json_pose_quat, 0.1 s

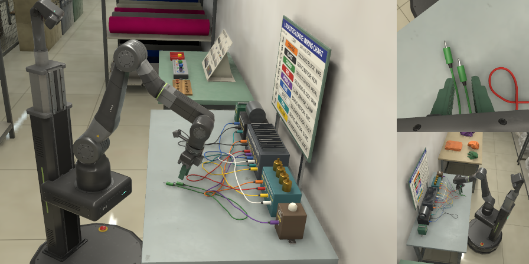R 458 67 54, -30 -1 -95, -2 100 0, 24. Base. Camera 1137 -1179 921, -40 81 -43, 88 47 5
{"arm": {"position": [0.458, 0.067, 0.054], "rotation": [0.151, 0.012, -0.988, 0.001], "gripper": 0.024}, "base": [0.000, 0.000, 0.000]}

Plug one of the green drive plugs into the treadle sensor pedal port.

{"arm": {"position": [0.465, 0.069, 0.035], "rotation": [0.148, 0.025, -0.989, 0.001]}}
